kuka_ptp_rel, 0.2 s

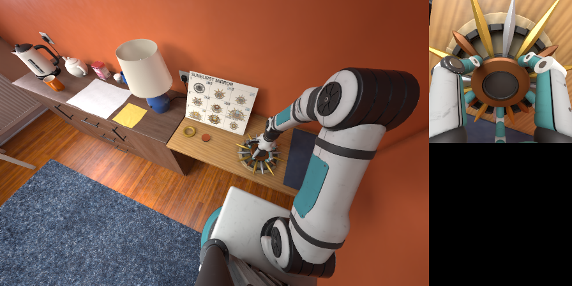R joints -17 33 121 0 26 40, 478 128 45, 0 0 -100, 92 -39 0, 107, tips 0 -64 147, 59 -20 147, 36 49 146, -36 48 146, -58 -20 147. Torso joints 710. Base. Camera 3 215 830, 46 20 -87, 40 -91 0

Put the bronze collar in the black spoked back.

GRIP(108.3)
SET_thumb({thumb_x 0.0, thumb_y -7.1, thumb_z 0.1})
SET_index({index_x 14.0, index_y -5.4, index_z 0.8})
SET_middle({middle_x 7.3, middle_y 10.5, middle_z 0.9})
SET_ring({ring_x -8.2, ring_y 11.3, ring_z 0.9})
SET_little({little_x -14.2, little_y -5.1, little_z 0.9})
